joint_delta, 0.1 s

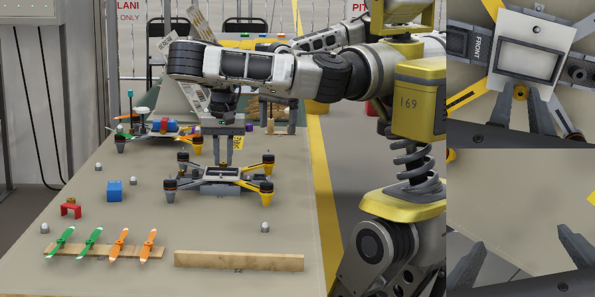R joints 100 9 -108 81 -77 75 -31, 465 3 95, 1 0 -100, 99 17 1, 96. L joints 107 60 -122 118 -90 71 -164, 377 258 62, 0 0 -100, 64 77 0, 20. Torso joints 422. Base. Camera -1071 1308 619, 78 -56 -28, -59 -81 0

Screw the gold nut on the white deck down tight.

L504498495499502498471480 B500500500
